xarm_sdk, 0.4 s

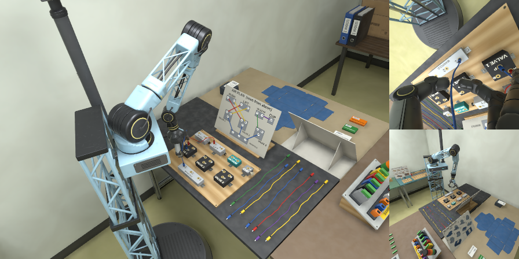R 284 248 166, 7 -19 -98, 36 92 -15, 17, tips 0 -21 158, 30 124 157, 0 19 160, -30 125 157. Camera 99 -960 1393, 17 74 -66, 94 -32 -11
arm.set_servo_cartesian([284.3, 248.3, 165.5, -171.2, 7.5, 159.8])
arm.set_gripper_position(95)
arm.move_thumb(0.0, -21.2, 157.7)
arm.move_index(30.3, 124.4, 157.0)
arm.move_middle(0.0, 19.1, 159.9)
arm.move_ring(-30.3, 124.5, 156.7)

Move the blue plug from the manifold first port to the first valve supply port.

arm.set_servo_cartesian([355.0, 217.5, 169.9, -178.2, 24.9, 133.0])
arm.set_gripper_position(93)
arm.move_thumb(0.0, -21.1, 157.8)
arm.move_index(30.3, 123.7, 157.0)
arm.move_middle(0.0, 18.5, 160.0)
arm.move_ring(-30.3, 124.3, 156.8)
